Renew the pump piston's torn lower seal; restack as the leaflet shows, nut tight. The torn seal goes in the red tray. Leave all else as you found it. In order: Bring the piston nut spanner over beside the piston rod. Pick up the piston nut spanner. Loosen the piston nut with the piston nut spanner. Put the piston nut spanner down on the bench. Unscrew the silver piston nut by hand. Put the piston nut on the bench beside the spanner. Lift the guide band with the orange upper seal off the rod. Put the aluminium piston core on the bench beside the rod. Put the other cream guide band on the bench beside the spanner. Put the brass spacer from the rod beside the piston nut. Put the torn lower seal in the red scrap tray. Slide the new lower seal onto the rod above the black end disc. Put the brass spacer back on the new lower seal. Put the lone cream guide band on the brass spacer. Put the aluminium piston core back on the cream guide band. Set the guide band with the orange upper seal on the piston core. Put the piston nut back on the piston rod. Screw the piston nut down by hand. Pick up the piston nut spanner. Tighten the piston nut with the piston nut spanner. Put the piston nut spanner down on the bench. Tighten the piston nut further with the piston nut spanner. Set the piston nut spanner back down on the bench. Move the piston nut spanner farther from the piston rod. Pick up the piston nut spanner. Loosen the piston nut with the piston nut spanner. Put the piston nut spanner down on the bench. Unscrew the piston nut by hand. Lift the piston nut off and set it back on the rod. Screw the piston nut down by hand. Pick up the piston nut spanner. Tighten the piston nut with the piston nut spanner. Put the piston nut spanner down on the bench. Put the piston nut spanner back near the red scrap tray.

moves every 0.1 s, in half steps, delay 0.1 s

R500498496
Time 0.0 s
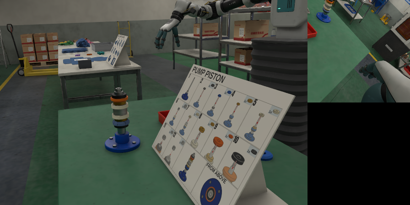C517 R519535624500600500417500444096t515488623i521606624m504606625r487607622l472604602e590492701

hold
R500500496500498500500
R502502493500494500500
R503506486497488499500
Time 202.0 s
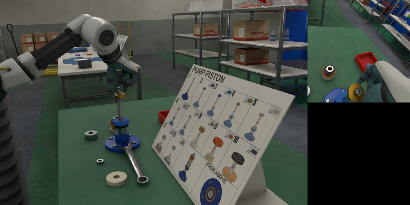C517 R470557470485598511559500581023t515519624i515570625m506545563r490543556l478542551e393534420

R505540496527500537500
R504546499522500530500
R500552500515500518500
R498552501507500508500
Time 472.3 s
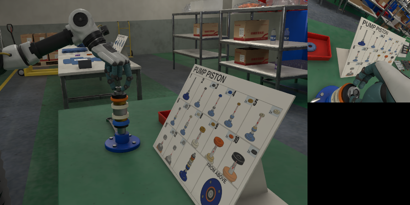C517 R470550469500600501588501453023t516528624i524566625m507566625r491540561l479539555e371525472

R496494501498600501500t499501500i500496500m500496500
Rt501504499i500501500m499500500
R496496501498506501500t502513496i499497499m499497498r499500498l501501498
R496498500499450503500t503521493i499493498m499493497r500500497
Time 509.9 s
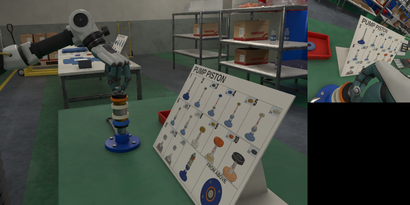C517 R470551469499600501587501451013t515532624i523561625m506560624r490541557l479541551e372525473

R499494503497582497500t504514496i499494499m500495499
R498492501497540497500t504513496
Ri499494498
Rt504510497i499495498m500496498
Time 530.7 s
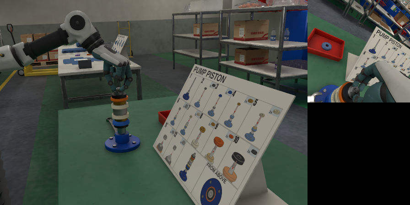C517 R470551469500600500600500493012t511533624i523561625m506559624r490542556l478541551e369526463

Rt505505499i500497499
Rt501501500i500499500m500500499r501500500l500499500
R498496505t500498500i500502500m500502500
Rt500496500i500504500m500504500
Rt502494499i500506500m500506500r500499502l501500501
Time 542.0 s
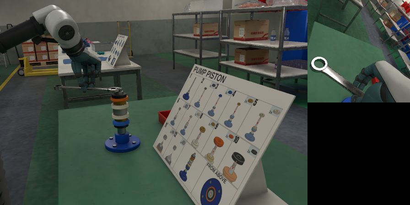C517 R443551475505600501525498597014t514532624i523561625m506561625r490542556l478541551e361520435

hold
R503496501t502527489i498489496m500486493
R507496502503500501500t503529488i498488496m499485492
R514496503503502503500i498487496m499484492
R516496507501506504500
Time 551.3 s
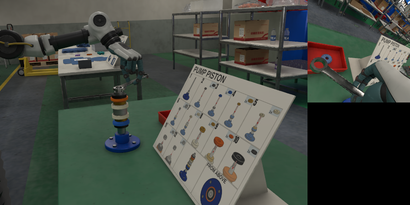C517 R480551495502600496592497462014t515532624i523561625m506561625r490542556l478541551e377516493

R501494525502500499500t504527489i499489496
R504490537
R503486540t503526489m499487493
R496478534499496498500t503526490m499487494
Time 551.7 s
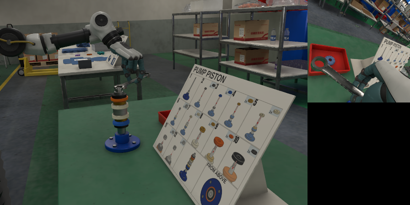C517 R480551500502600497593497462014t516532624i524561625m507561625r490542556l478541551e378515495

R479476519500484500500
R461476505500468500500
R440480495500452500500
R428484492500442500500t502525490i498489496
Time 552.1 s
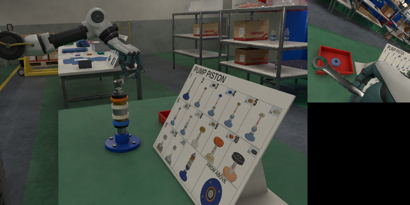C517 R476548503503600497597497475014t516532624i524562625m507561625r490542556l478541551e375517496

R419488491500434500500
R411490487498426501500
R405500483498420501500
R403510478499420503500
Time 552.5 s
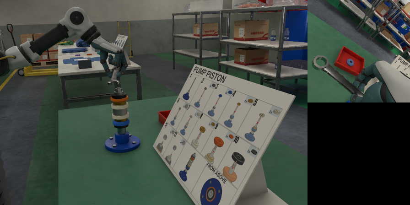C517 R461546500504600498598496520014t516532624i523562625m507561625r490542556l478541551e365531484

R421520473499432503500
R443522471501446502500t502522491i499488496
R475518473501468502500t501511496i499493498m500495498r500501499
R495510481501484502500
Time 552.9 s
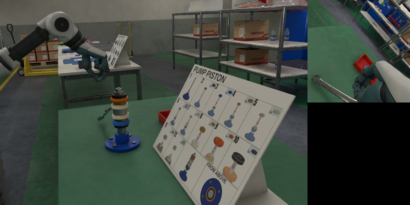C517 R447550495505600499581497559000t517547619i523555623m506551621r490542556l478541551e357536464

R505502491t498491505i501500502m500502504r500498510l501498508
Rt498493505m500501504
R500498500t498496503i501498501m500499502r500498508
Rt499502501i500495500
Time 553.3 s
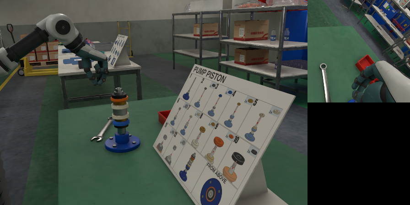C517 R448551493504600499578497562000t515541624i524555625m506553625r490541565l479539558e358535459

Rt501505499i499497499m500497499
Rt502514495i498493497m500496498r500500498l500500498
Rt501511496i499499499
Rt500495501i500514503m498488488l500500499
Rt499474504i497532504m498486473
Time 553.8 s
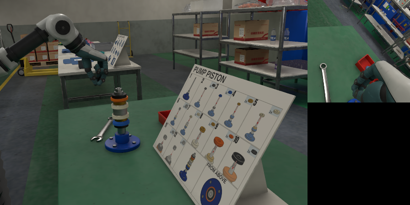C517 R448551493504600499579497562000t515544624i523552625m507552625r490540564l479539558e358535458

Rt497452501i495543500m498490460r500500501l500500501
Rt500459499i493536496m500501464r500500502l500500502
Rt501470495i495522495m502506479
Ri497509497
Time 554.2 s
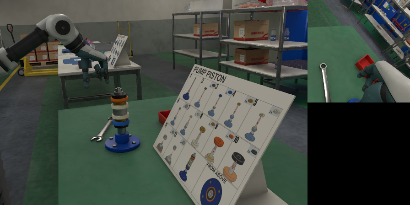C517 R448551493504600499579497562051t514502627i518596627m505540583r490540565l479539558e358535458

Rm501501497
hold
Rt500503501i499497501
R497500503500502500500t500516501i499483499
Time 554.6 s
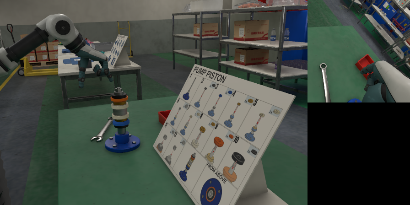C517 R448551493504600499579497562071t515488623i516605624m506543574r490540566l478539559e358535458

R498506505500506500500t500517498
R498518507502514499500t500513495i500488494
R498530511501522497500t500510488i501488483
R499540513501528497500t501510485i502489485
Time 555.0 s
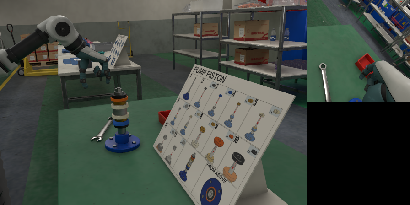C517 R448554494504600500582497557042t515507620i515585620m506543574r490540566l478539559e355537461

R500542515501530497500t501512489i501491491
R499544513503532497500t500509495i500499500
R498544516503532497500t500504498i500497499m500500499r500500499l500500499
R500544515501530497500t501503499i501495499m500501500r499500500l501500500
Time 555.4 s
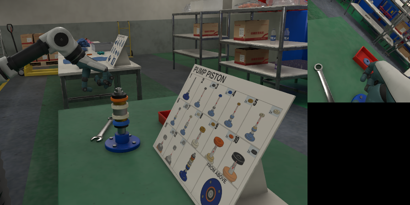C517 R449563496506600501592494539023t516520607i516575609m506543574r490540566l478539559e350541469

R500544515501530497500
R499544513500532496500
R499544513500532496500t500501500
R500542515500530496500t500501500
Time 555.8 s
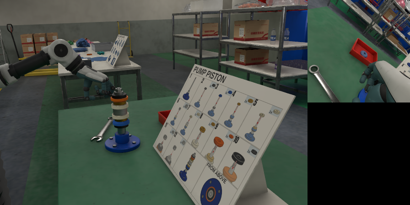C517 R449571499507600500597493521019t517522607i517570607m506544574r490540566l479539559e346543475

R500542515501530497500i500498500r501500500
R500542515501530497500t500505498i501493498m500500498r501501498l500500498
R499540513500530496500t500501500i500500501m500499500r500501500l500499500
R498534511500524496500r500500501l500500501
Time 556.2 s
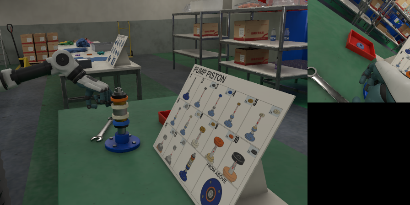C517 R449580501509600499600491501016t517525606i517567607m506544574r490540566l479539559e343544483

R497522510501516497500i499504501m500500501l500500501
R500510504499510498500
R499500503
hold
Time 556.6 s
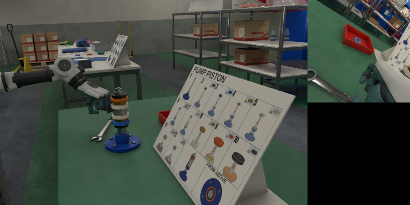C517 R449586503510599499599490488017t517525607i517570608m506543574r490540566l479539559e342544487

hold
hold
R498514501
R498536501
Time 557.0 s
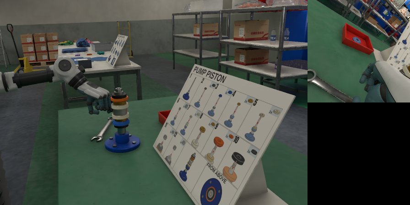C517 R449586503511599498599489487017t517524607i517570608m506544574r490540566l479539559e342544487

R497560499
R498570501
R498564501
R498548501t501505500i501495500
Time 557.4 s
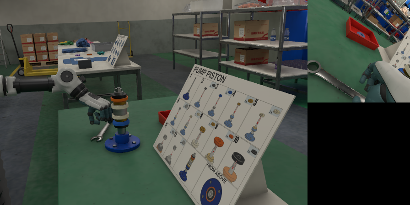C517 R449598503510599498599489487017t517524607i517570608m506544574r490540566l479539559e343544487

R498526501502500499500
R498510501t500504500i500495500
Ri500495500
Ri500495500
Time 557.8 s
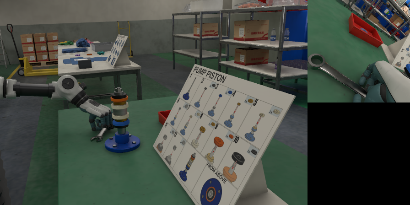C517 R449602503511599499599489487010t517529606i518564608m506544574r490540566l479539559e344544487

Rt501502501i501495500
Rt500503501i500501500
Rt500502499i500497498r500500499
Rt501505498i501493497m500500497r500500497l500500498
Rt501507497i502490495l501500497
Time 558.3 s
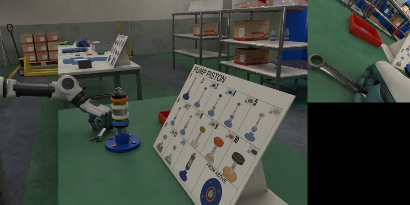C517 R449603503511599499599489487007t517531605i518561608m506544574r490540566l479539559e344544487

Rm500500497r500500497
Rt501508498i502490496m500500497r500500497l501501497
Rm500500497r500500497
R496498501t501507497m500500497r500500497l500500498
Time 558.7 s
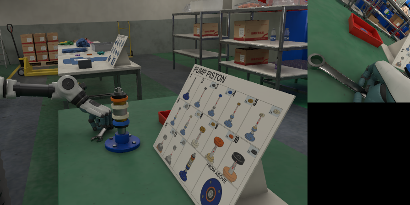C517 R450603503511599499599489487005t518532606i519561608m506544569r490540561l479540555e344544487

R496490501m500500497r500500497l500500498
R496480501
R499462503498498501500t500506497i501490495m500500497r500501498l500501498
R501444504498494501500
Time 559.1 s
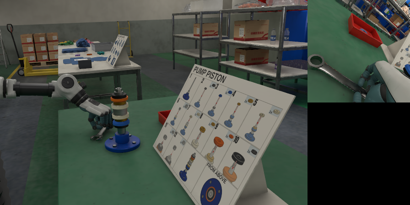C517 R449601503510599499599490487005t518532606i519561609m506544566r491540559l479540553e343544487

R510434509497482499500
R524436517496464500500t500507496i502490494m500501498r499501499l500501499
R534448521493450498500
R540464519491446499500
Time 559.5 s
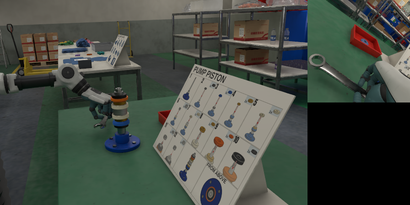C517 R454589506511599498599489508005t518532606i518561609m506545563r490541557l478542551e346543486

R533490508493454498500r500501499
R526512494496470500500
R511526485499486498500
R502524484
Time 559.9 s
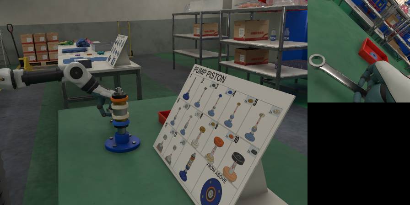C517 R459590506512599497595490530005t518532606i518561609m506545563r490542556l478542551e352540484

R501514491
R499504498500500500500
hold
hold
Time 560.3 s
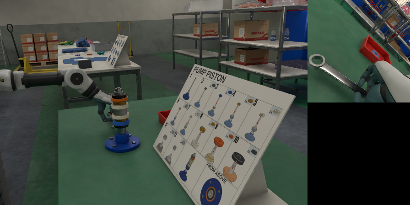C517 R460593504512599497594489531005t518532606i518561609m506545563r490542556l478542551e353539483

R499506496503498501500
R500516494504494505500
R501524491504494505500
R502524493503496503500
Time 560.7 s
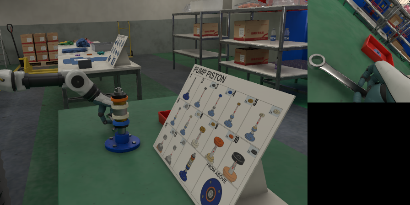C517 R460596503510599499594491533005t518532606i518561609m506545563r490542556l478542551e354539482

R499522496503498501500
R498514501t500505497i502492495
Rt500502499i501497499
Rt500499500i500501500
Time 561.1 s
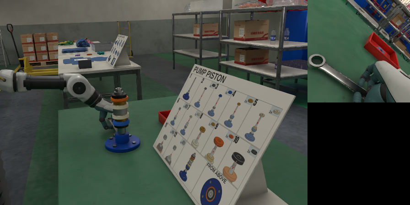C517 R460600503509600501594491534006t518532606i518561609m506545563r490542556l478542551e356538482

Rt500496500i499503500
Rt500494500i499505500
Rt499489501i499512499m500499505r500499502l500499501
Rt499493501i499510499m500499506r500498506l501498505
